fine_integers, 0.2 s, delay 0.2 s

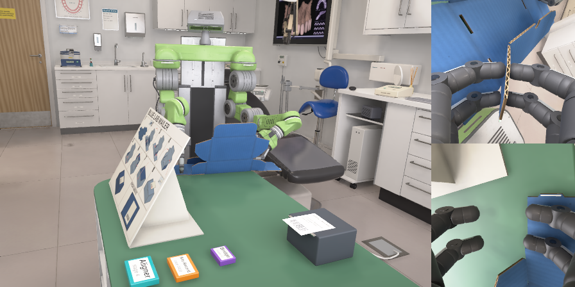R 683 -150 764, 49 -1 -87, -87 2 -49, 44, tips 18 -30 131, 18 30 131, -18 30 131, -18 -30 131. L 528 145 778, 24 -80 -55, -47 -59 66, 0, tips 18 11 129, 18 -5 129, -18 -8 131, -18 8 131. Base. Camera 1882 -158 1216, -96 12 -27, 11 99 3
68325,-14953,76366,-19162,19559,-5090,4375,1842,-2995,13070,1842,2979,13100,-1842,2958,13062,-1842,-2961,13072,52781,14454,77842,21618,-4125,5539,0,1787,1084,12859,1842,-478,12918,-1842,-825,13141,-1842,758,13142,0,0,0

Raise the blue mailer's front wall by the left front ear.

68359,-15130,75448,-19144,19393,-5191,4485,1842,-2999,13095,1842,3095,13174,-1842,3342,13162,-1842,-2982,13080,51935,14583,78076,19130,-7341,8393,1660,1784,1980,13108,1842,-1704,13022,-1842,-1906,13096,-1842,1885,13131,-2,0,0
